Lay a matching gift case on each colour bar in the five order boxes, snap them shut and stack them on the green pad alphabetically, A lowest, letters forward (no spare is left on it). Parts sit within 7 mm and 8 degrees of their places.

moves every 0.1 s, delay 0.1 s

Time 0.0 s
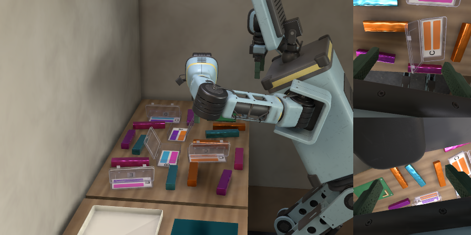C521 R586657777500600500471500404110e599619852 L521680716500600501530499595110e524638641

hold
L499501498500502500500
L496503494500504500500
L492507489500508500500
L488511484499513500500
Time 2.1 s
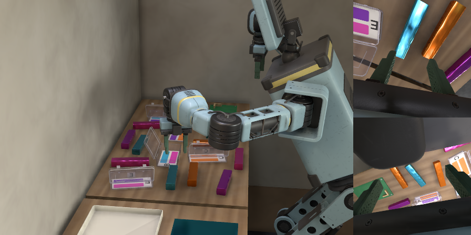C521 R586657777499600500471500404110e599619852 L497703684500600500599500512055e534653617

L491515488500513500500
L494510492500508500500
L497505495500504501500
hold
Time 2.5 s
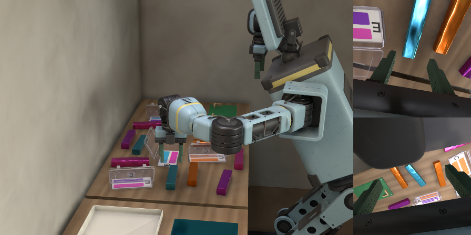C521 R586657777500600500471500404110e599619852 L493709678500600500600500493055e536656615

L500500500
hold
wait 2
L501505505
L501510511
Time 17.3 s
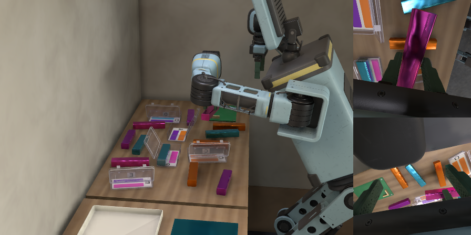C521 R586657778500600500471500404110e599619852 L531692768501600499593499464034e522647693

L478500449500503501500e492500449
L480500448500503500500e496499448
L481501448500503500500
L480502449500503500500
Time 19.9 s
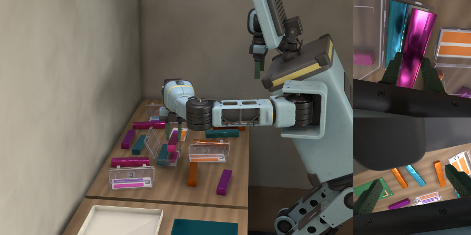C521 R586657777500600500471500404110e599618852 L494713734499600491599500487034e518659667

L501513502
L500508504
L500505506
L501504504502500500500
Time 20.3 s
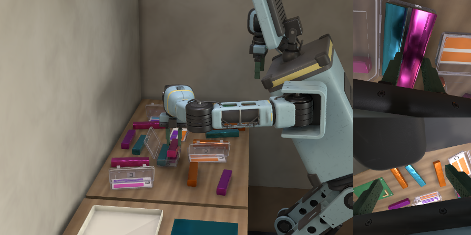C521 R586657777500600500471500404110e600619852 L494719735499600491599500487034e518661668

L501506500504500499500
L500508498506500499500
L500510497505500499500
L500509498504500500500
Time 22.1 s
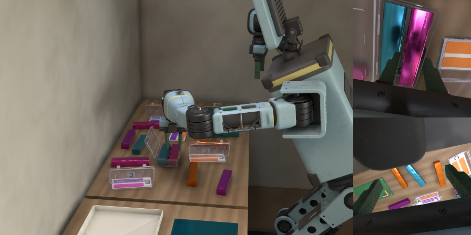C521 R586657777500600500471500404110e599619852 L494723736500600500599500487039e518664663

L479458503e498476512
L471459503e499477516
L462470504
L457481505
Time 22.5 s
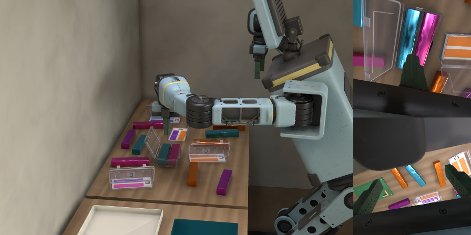C521 R586657777500600500471500404110e599618852 L486705737500600500599500487000e518655668

L459492506
L462499506
L469504504
L478507503
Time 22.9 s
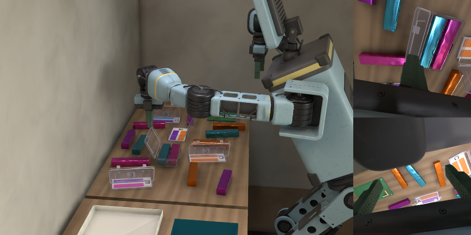C521 R586657777500600500471500404110e599618852 L468699739501600500599499487000e519652682

L483509502
L485509502
L488513502
L494522501
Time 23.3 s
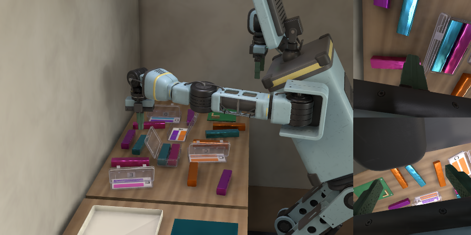C521 R586657777500600500471500404110e599618852 L461702740500600500599500487000e523653696

L500524500
L507515498
L513505498
L516501497
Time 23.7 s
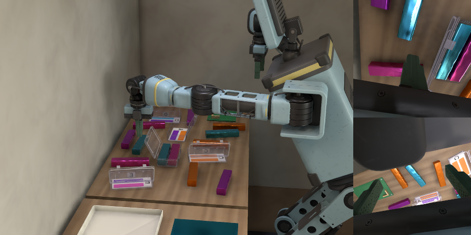C521 R586657777500600500471500404110e600618852 L459710740500600500599500487000e523657696

L520497498e492497470
L525492497
L530490495
L532492495
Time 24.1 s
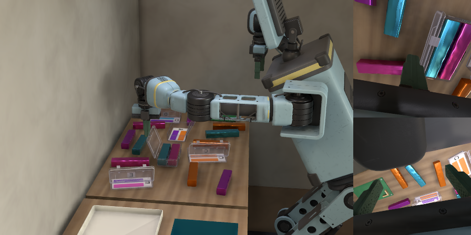C521 R586657777500600500471500404110e600618852 L468709739499600500599500487000e519657681

L533499496
L534506496
L532513496
L529518496e500507485
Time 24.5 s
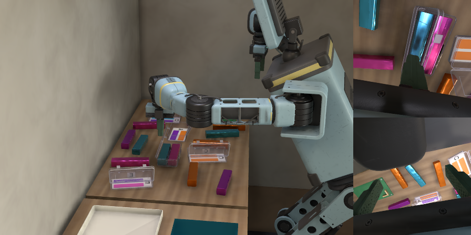C521 R586657777500600500471500404110e600618852 L483709737500600500599500487000e518658669

L525522497
L520522498
L514520498
L510517499
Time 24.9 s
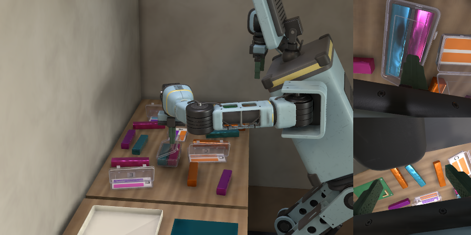C521 R586657777500600500471500404110e600619852 L494717735500600500599500487000e518662663

L506513499
L502509500
L500507500
L500506500
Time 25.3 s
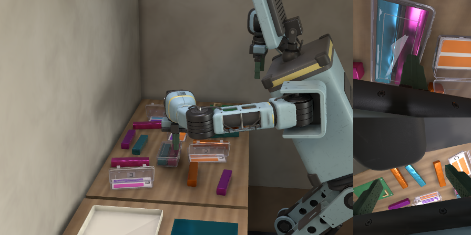C521 R586657777499600500471500404110e599619852 L496723735500600500599500487000e518665662

L500508500
L500511500
hold
hold
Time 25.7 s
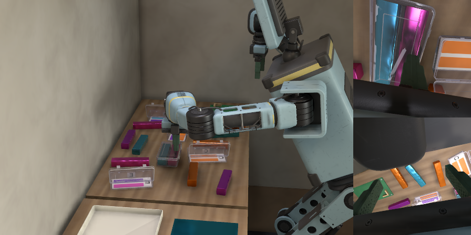C521 R586657777499600500471500404110e599619852 L496724735500600500599500487000e518665662

L500510500
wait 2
R496503502 L499506500
R492508504500499500500 L499501500
R486516507500498500500 L499489500
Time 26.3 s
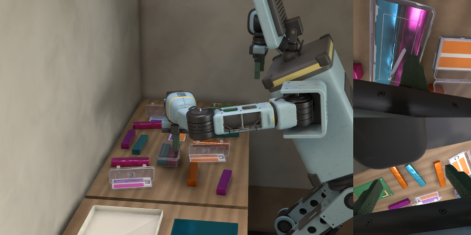C521 R586658777499600500471500404110e599619852 L496724735500600500599500487000e518665662

R479525510500498500460 L499474500e499485499
R477532515500497500460 L499461501e498477501
R477538520500495500460 L500456500500500500540
R483541525500495500463e511531517 L500459500500500500540
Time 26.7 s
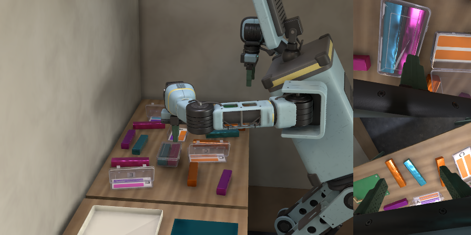C521 R577670783500600500475500403084e598627855 L496712735500600500599500487000e518660662

R491541530500495500500e521529519 L500464500500500500540
R499540533500495500500 L500475500499500500540
R502540534501494500500 L500484500499500500527
R499540533501495500500 L500492500
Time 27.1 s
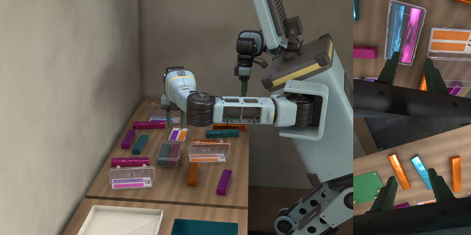C521 R573687796500600500483500401055e606641863 L496698735500600500599500487049e518653662

R495541531500495500500
R492538527500496501500
R492532522500497501500e516513504
R493523515500498500500e509506502
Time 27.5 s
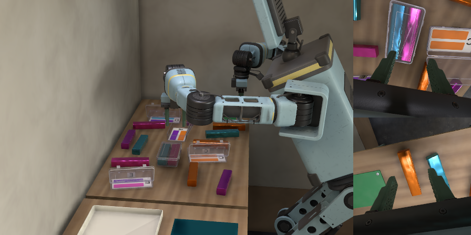C521 R571704808500600500490500401055e618653869 L496697735500600500599500487054e518652663

R495515510 L500500500
R497507505501499500500
hold
hold
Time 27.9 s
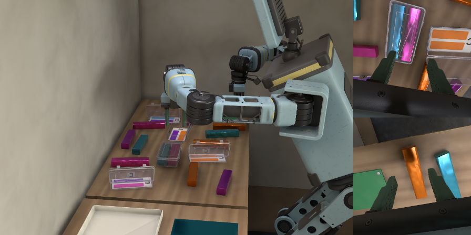C521 R569710812501600500492500400055e621655869 L496697735500600500599500487054e518651663

R500500500
hold
R499502500
R495506500
R489512500
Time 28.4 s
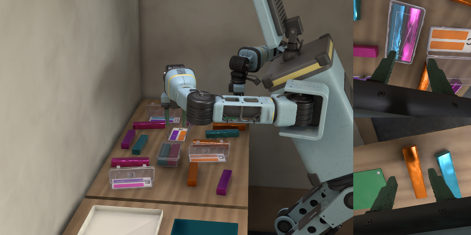C521 R569710812500600500492500400055e621655869 L496697735500600500599500487054e518651663

R482519500500499500500
R479522501
R483518501
R490512501500500501500
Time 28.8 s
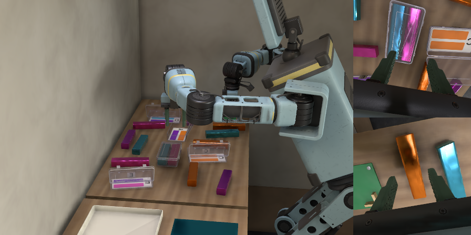C521 R562717812501600500493500400055e615658868 L496697735500600500599500487054e518651663

hold
hold
hold
R499505500500499500500
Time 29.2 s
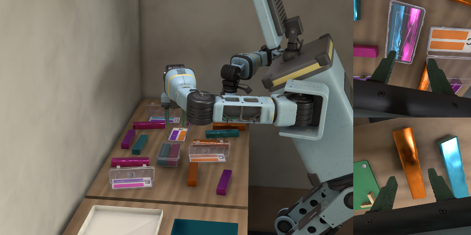C521 R560720812500600500493500400055e614659867 L496697735500600500599500487054e518651663

R498512500
R499517500
R500517500
R500514500
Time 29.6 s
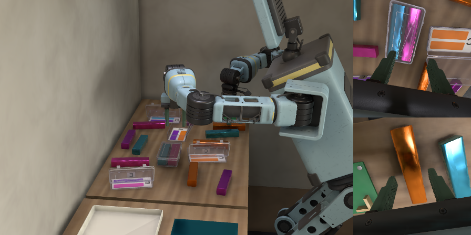C521 R559725812500600500493500400055e613661867 L496697735500600500599500487054e518651663

R500508500
R500504500
hold
hold
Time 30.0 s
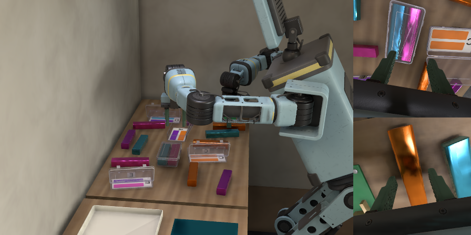C521 R559729813500600500493500400055e613663867 L496697735500600500599500487054e518651663

R500500500500500500477
hold
hold
hold
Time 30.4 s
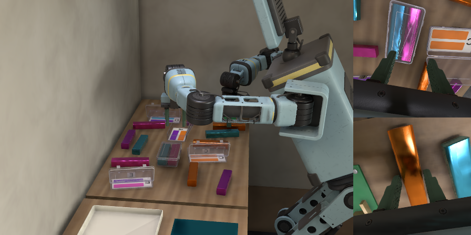C521 R559729813500600500493500400035e613663867 L496697735500600500599500487054e518651663

hold
hold
R500494499500501500500
R499487499500503500500
R494480497500508500500
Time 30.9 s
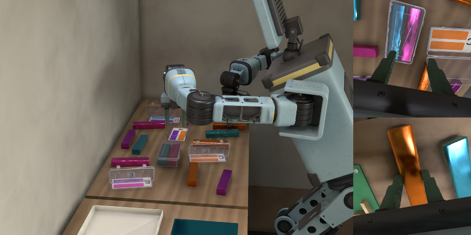C521 R559727812500600500492500400034e613663867 L496697735500600500599500487054e518651663

R490476496500513500500e491488498
R487473494500516500500
R486473493500518500500
R486474493500518500500
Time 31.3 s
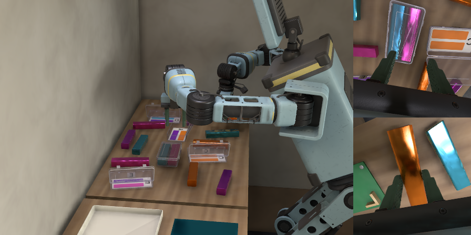C521 R555717810500600500473500404034e610659866 L496697735500600500599500487054e518651663

R487475494500518500500
R487476494500519500500
R486478493500519500500
R485480493500519500500
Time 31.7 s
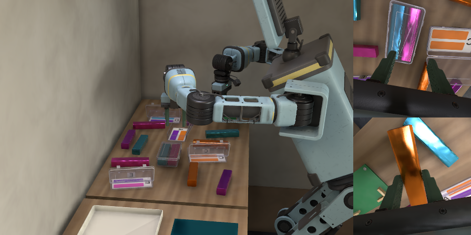C521 R550707808500600500450500413034e604655864 L496697735500600500599500487054e518651663

R484481492500519500500e484489491
R483483491500519500500e484487490
R482485491500518501500
R480487491500518501500
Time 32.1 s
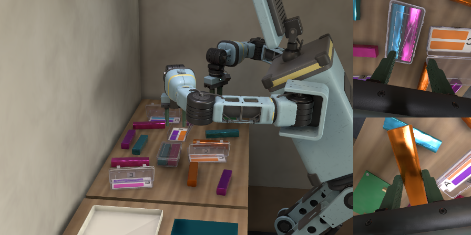C521 R542698804500600500425500434034e597650860 L496697735500600500599500487054e518652663

R480490490500519500500
R479491489500519500500
R478494489501518500500
R477497489501518500500
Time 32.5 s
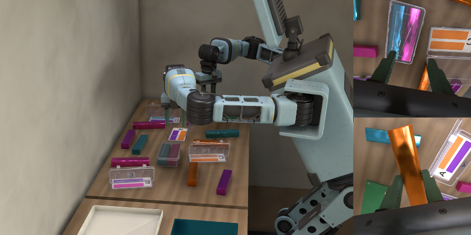C521 R533694800500600500410500457034e589647854 L496697735500600500599500487054e518651663

R476498489500518501500
R475499488500519501500
R475500488500519501500
R474501487500519500500
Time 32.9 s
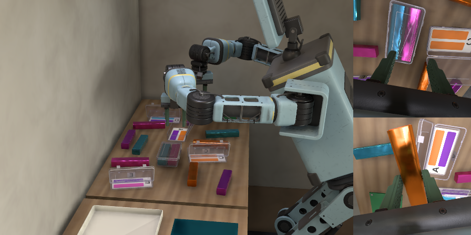C521 R522693795500600500401500484034e581646847 L496697735500600500599500487054e518651663

R473502487500518500500
R475505488500516500500
R479507490500513501500
R486507493500509501500
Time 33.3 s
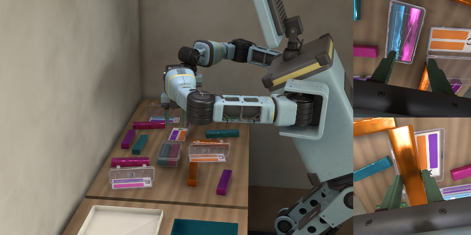C521 R512694790501600500400501507034e573647838 L496697735500600500599500487054e518651663

R492506496500506501500
hold
R499501500
hold
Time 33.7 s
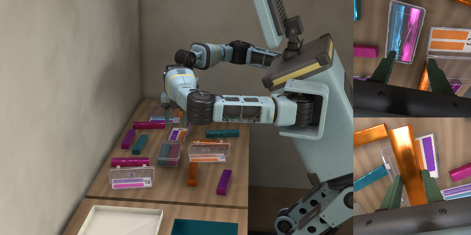C521 R508697788499600500402500517034e570648835 L496697735500600500599500487054e518651663

hold
R499504503499500500500
R496510507497500500500
R494520513495500500500
R493527515494499501500
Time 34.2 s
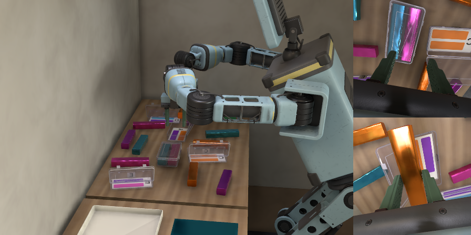C521 R507700790499600497401500517034e571649835 L496697735500600500599500487054e518651663

R495531512e504514507
R497530507498500500500
R499525503499500500500
R500519501
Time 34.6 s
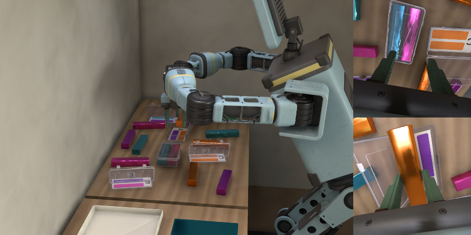C521 R505713795499600491401501517034e572656838 L496697735500600500599500487054e518652663

R501516501
R501513502
R501508504
R501505505
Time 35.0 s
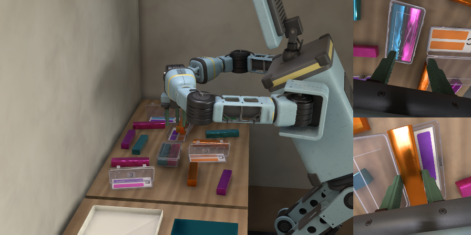C521 R505719795499600491401500516034e573660839 L496697735500600500599500487054e518651663

R500505504502500500500
R500506501505500498500
R500509498505500493500
R500512497503500488500
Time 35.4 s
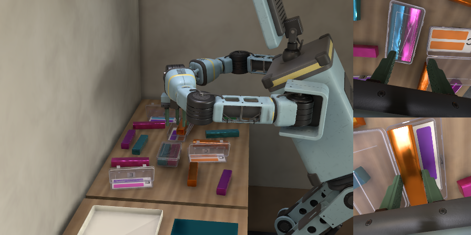C521 R506722797501600496401502516034e572660838 L496697735500600500599500487054e518651663

R500511498501500486500
R500508499500500487500
R500504499
R500501499500500498500
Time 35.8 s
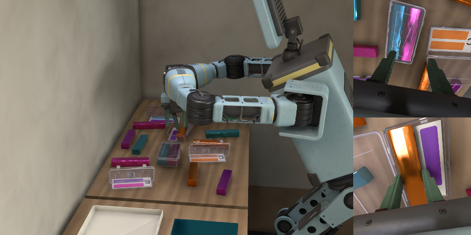C521 R505726796520598497403520516034e566663828 L496697735500600500599500487054e518651663

hold
hold
R500500501500500500508
hold
hold
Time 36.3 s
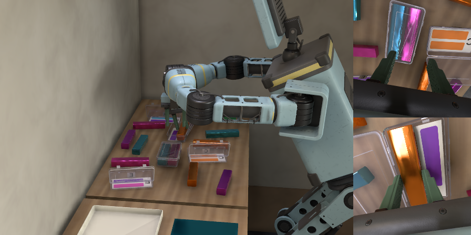C521 R505726796520598497404521516034e565663826 L496697735500600500599500487054e518651663

hold
R500499500
R498490500500500504500
R495480501501499508500
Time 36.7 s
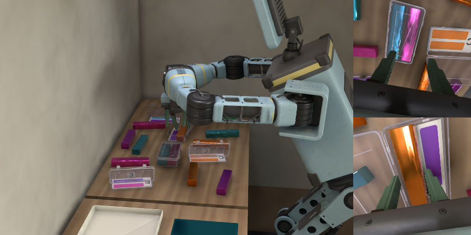C521 R505726796520598497403520516042e565663826 L496697735500600500599500487054e518651663

R495472507501499509500
R498467514501499509500
R502464522501498509500
R507464530501496508500
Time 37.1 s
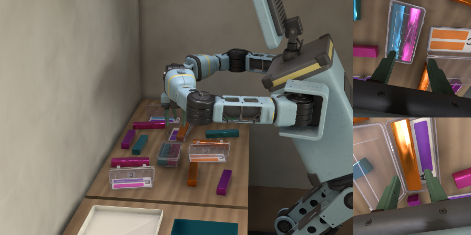C521 R504713800506600499401506515042e569657833 L496697735500600500599500487054e518651663

R513472537501496505500
R516481543500497502513
R518492545500497500500
R517500544500496499500
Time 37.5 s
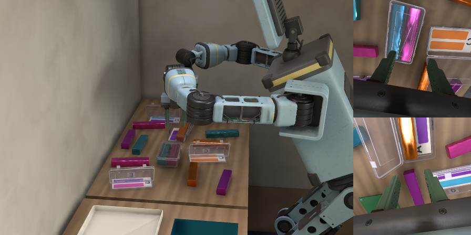C521 R510702817500600500401500510049e579651846 L496697735500600500599500487054e518651663

R514510535500497499500e519503517
R510517524500498500500e514504512
R505517512
R501513504500499500500
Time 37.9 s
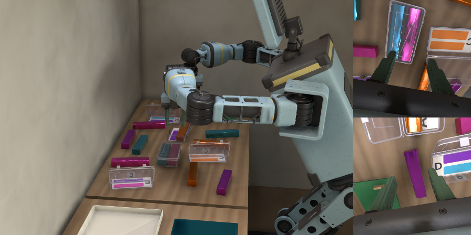C521 R515707830500600500400500506055e588652854 L496697735500600500599500487054e518652663

R500507500
hold
hold
R500503503
R500507507
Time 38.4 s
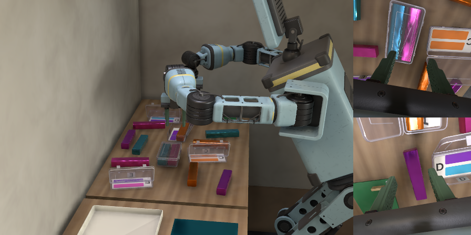C521 R515710830500600500400500505055e589654855 L496697735500600500599500487054e518651663

R500512513
R500516518
R501519520
R501517519
